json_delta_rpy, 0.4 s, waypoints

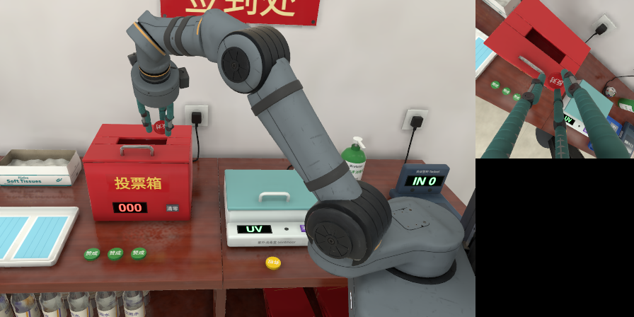R 646 -240 313, 20 -47 -86, 8 -87 49, 41. Camera 276 561 736, 17 -84 -51, -97 -23 5

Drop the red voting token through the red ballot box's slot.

{"arm": {"position": {"x": 72.1, "y": -44.7, "z": -10.0}, "rotation": {"roll": -10.1, "pitch": -2.7, "yaw": 8.3}, "grip": 0.23}}
